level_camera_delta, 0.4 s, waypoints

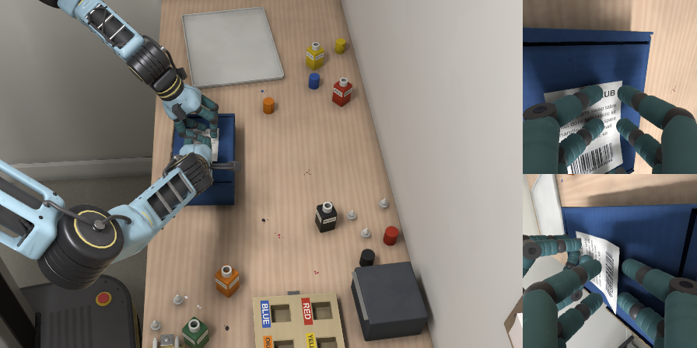R -131 987 875, -1 64 77, 1 77 -64, 18, tips 19 -15 131, 19 19 131, -19 15 131, -19 -15 131. L -122 993 966, 48 88 1, 88 -48 2, 12, tips 19 14 131, 19 -14 131, -19 -14 131, -19 15 131. Base. Camera 1903, 0 77 64, 100 0 0

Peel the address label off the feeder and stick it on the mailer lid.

R501493473504500500499t500499500i500498500m500500500r500499500 L499505500500500500510t500500501i500490503m500488503r500500500 B500500500
